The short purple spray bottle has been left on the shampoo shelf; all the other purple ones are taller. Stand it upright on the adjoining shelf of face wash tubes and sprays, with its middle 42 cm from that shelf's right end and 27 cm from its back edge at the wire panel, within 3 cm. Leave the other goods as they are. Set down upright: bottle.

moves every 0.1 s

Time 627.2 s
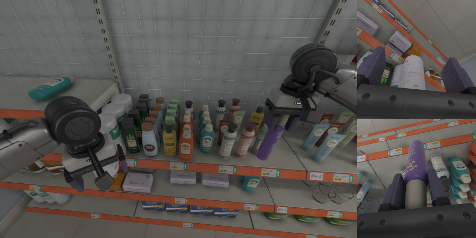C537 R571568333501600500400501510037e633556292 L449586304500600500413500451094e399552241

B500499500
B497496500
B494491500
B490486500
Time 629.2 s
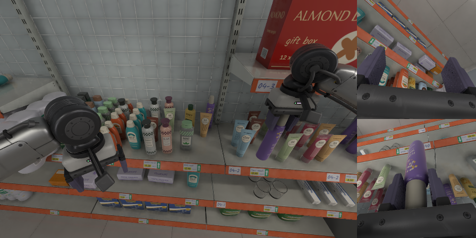C537 R571568333501600500400500510037e629557292 L449586305500600500413500451094e395552241

B458438500
B458438500
B458440500
B459441500
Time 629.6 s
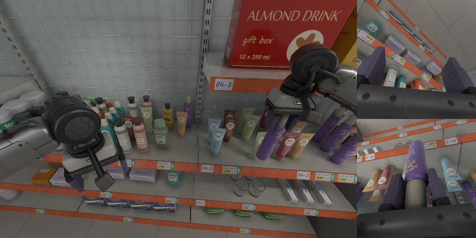C537 R571568333501600500400501510037e633556292 L449586305500600500413500451094e399552241

B460441500
B461443500
B462445499
B464448499
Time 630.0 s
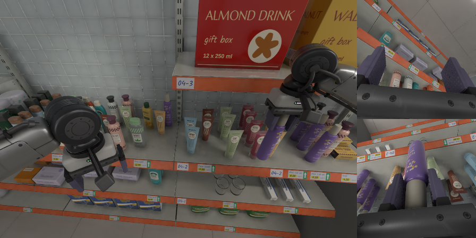C537 R571568333501600500400501510037e629556292 L449586304500600500413500451094e396552241

B466450500
B469453500
B470457500
B472461500
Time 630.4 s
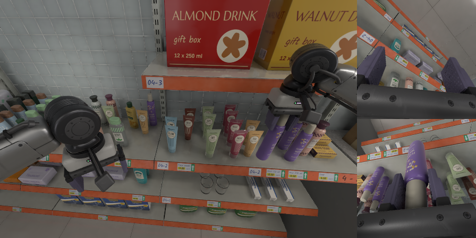C537 R572568333501600500400501510037e630557292 L449586305500600500413500450094e397552241

B476464500
B479468500
B481473500
B484477500
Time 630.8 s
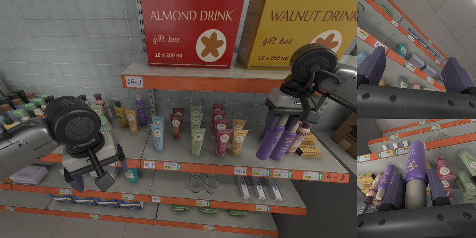C537 R572568333501600500400501510037e633556292 L449586305500600500413500450094e399552241

B488482500
B491487500
B494491500
hold
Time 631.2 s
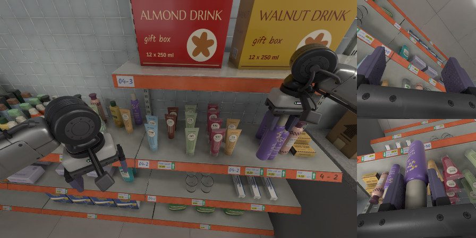C537 R571568333501600500400501510037e632556292 L449586304500600500413500450094e399552241

hold
hold
hold
hold
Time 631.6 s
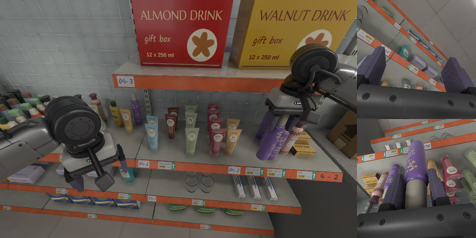C537 R571568333501600500400501510037e633556292 L449586304500600500413500451094e399552241

R503511499
R505524499
R508538498
R511547497
